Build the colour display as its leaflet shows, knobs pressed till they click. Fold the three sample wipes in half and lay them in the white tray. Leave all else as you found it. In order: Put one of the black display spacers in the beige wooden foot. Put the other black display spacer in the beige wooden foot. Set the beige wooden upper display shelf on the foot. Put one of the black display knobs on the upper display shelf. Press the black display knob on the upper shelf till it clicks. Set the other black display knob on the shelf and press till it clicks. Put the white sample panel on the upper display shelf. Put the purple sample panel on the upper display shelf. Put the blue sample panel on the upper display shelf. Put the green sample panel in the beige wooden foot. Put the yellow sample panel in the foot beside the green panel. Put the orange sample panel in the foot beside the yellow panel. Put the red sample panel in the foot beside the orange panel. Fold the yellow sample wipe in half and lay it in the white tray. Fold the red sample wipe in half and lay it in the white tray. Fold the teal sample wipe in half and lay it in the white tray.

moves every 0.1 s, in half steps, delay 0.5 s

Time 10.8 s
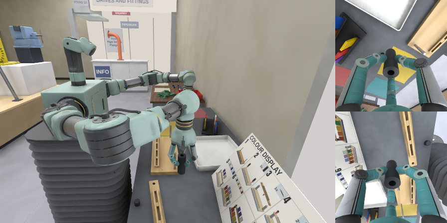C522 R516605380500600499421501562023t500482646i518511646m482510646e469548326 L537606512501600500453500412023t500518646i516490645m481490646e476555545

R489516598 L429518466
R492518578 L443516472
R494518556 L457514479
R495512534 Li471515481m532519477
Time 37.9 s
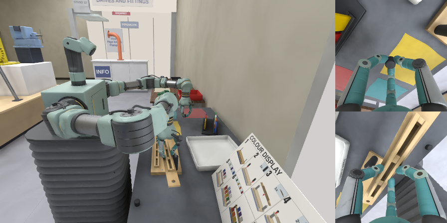C522 R501615409499600500401499488029t500472647i516510645m482510645e482550341 L537622534500600500453500412015t500514645i514492646m486492645e469564556

R515496606 L465482467t502474483
R515498606502506500500t500513495m502492498 L463484467t502474483
R515500606i499492498m501493498 L463484465t502474484
R515506600502504498500t500512496i500494499m500494499 L467484467t502474484
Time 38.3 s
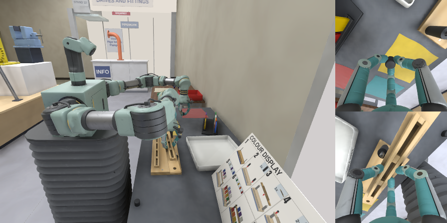C522 R504615424500600500400500490028t500473646i516510645m483510645e487551353 L533618531500600500453500412015t500514645i514492646m486491645e467562557

R511512590t500511496 L471486469t502474484e500504500
R508518574t500510496i501494499m500495499 L475488475t502474484e500506500
R504518556i501495499m499495499 L479490479t502473484
R503514536t500509496 L484492486t502473484m537516471
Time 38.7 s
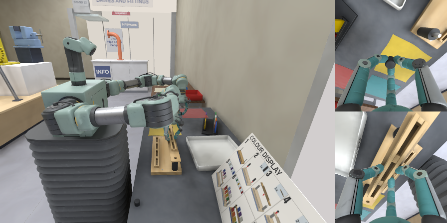C522 R507615444499600500400499494028t500473647i516510645m483510645e493551375 L527615525500600500453500412015t500514645i514492646m486491645e465561559

R501508518 L488494490t502473484
Rt500512496i499493499m501494499 Lt502473483
Rt500516494i497491497m504492497 L496496496t502473483
Rt500517494i496491497m505491497 Lt502473483
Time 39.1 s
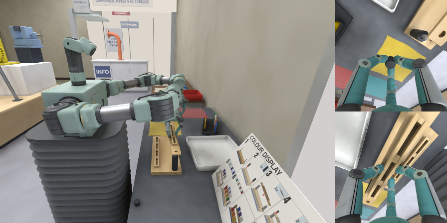C522 R509617456500600500400500495028t500473647i516510645m482510645e494553385 L524614522500600500453500412016t500514645i514492646m486491645e465561560

Rt500514495i497491497m503491497 Lt502473483
Rt500512495i499492498m501492498 Lt502473483
Rt500512496i500493499m500493499 Lt502473483
Rt500511496i500494499m500494499 Lt502473483
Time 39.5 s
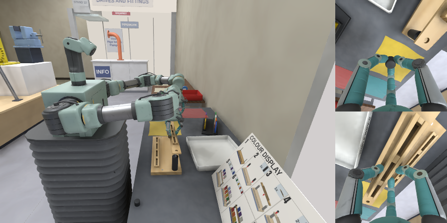C522 R510619459500600500400500495028t500473646i516510645m482510645e494554390 L522613520500600500453500412016t500515646i514492646m486491645e464562560

Rt500510496m500495499 Lt502473483
R496496496t500510497i501495499m499495499 L496496496t502473483i459522456
Rt500509497m499496499 Lt502473483
Ri501496499 Lt502473483
Lt502473483i459522457
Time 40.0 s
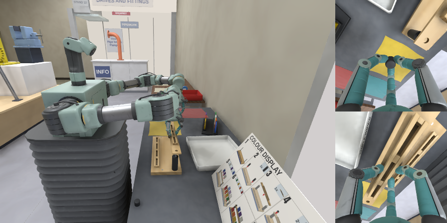C522 R510619460500600500400500495028t500473647i516510646m483510645e494554390 L522613520500600500453500412016t500515646i514492646m486491645e464561560

Ri501495499m500495499 L498496498t502473483
Rt500511496i500494499m501494499 Lt502473483
Lt502473483
R498498498i500493499 Lt502473483
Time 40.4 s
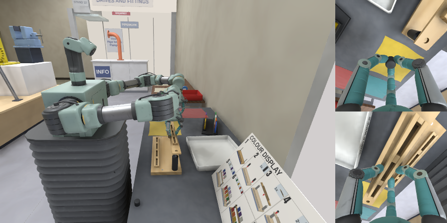C522 R510619459500600500400500495029t500473647i516510646m482510645e494554390 L522613520500600500453500412016t500515646i514492646m486492645e464561560

R498498498500502500500i500494499m500494499 Lt502473483
R498500496t500510496m500495499 Lt502473483
Rt500510497i501495499m499495499 Lt502473483
R498500496498502500500t500509497 Lt502473483
R498502498 Lt502473483m536516472
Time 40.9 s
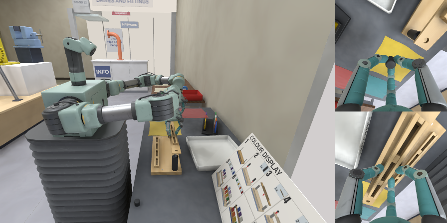C522 R510619459500600500400500495028t500473647i516510645m483510645e494554390 L522613520500600500453500412016t500515646i514492646m486492645e464561560

R498502498m499496499 Lt502473483
R498502498500502500500 Lt502473483
R496504498 Lt502473483
R496504498t500511496i500494499m500494499 Lt502473483
R496506498t500512496m501494499 Lt502473483
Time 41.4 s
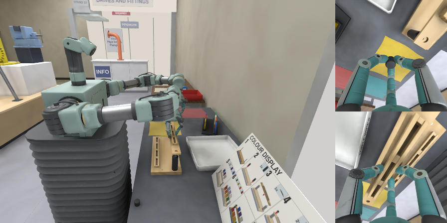C522 R510619459500600500400500496029t500473647i516510645m482510645e494554390 L522613520500600500453500412016t500515646i514492646m486492645e464561560

R498506498i500493499 Lt502473483m537515472
R498504498t500511496 Lt502473483
R498504498 Lt502473483
R498502498t500509497i501495499m499495499 Lt502473483
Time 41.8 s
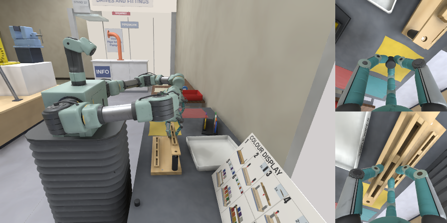C522 R510620459500600499400500497029t500473647i516510645m482510645e494555391 L522613520500600500453500412016t500515646i514492646m485492645e464561560

Ri501496499m499496499 Lt502473483
Rt500508497 Lt502473483
R498498498m499496500 Lt502473483
Rt500510496i500495499m500495499 Lt502473483
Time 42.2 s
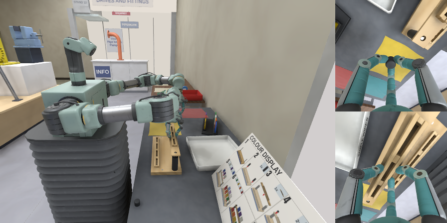C522 R510622459500600499400500497028t500473647i516510646m482510645e494556391 L522613520500600500453500412016t500515646i514492646m485492645e464561560

Rt500512496i499494499m501494499 Lt502473483
Rt500511496i500494499 Lt502473483i460523457
Lt502473483
Rt500510496m500495499 Lt502473483
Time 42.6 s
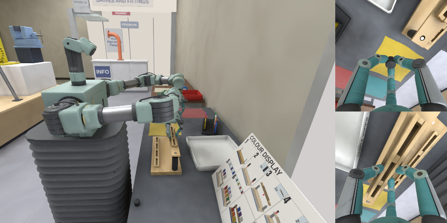C522 R510622459500600499400500497029t500473647i517510645m482510645e494556391 L522613520500600500453500412016t500515646i514492646m485492645e464561560

R496498498 Lt502473483
R496500498 Lt502473483
R498504498t500509497i501495499 Lt502473483
R498506498t500510497 Lt502473483
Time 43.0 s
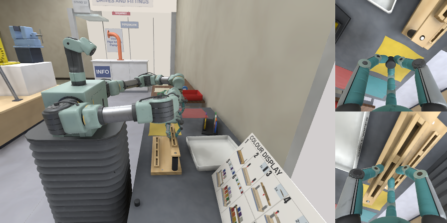C522 R510622459500600499400500497028t500473647i516510645m482510645e494556391 L522613520500600500453500412016t500515646i514492646m485492645e464561560

R498506498i500494499 Lt502473483
R498506498 Lt502473483
R498508498 Lt502473483
R498508498t500509496i501495499m499495499 Lt502473483
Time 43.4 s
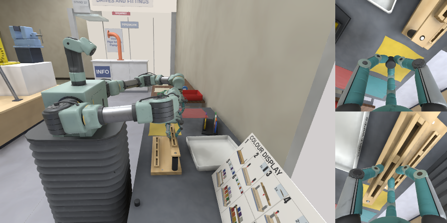C522 R510623459500600499400500497028t500473647i516510645m482510645e494557391 L522613520500600500453500412016t500515646i514492646m486492645e464561560

R498506498t500508497i501496499m499496499 Lt502473483
R498504498 Lt502473483
R496504498t500511496i500494499m501495499 Lt502473483
Rt500514495i497492498m503493498 Lt502473483
